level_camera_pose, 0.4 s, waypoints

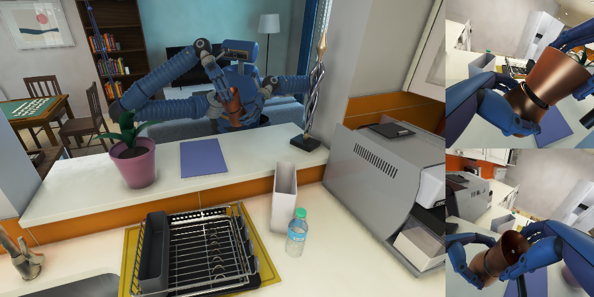R 11 336 1011, 38 92 -1, 13 -6 -99, 90, tips 14 -2 146, 23 103 143, 5 102 144, -11 97 138. L 57 438 1027, -87 48 -12, -20 -12 97, 87, tips 15 5 143, 23 -95 142, 6 -99 142, -11 -99 138. Camera 755, -2 52 85, 100 4 0
R503584503538592499513494401090t500500500i500500500m500500500r500500500 L514609507413548488480488597087t500500500i500500500m500500500r500500500

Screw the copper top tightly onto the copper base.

R504584503538592499512494401074t503539501i498467499m501482499r501495500 L514609507413548488480488597072t502458496i498533496m500521498r501507500
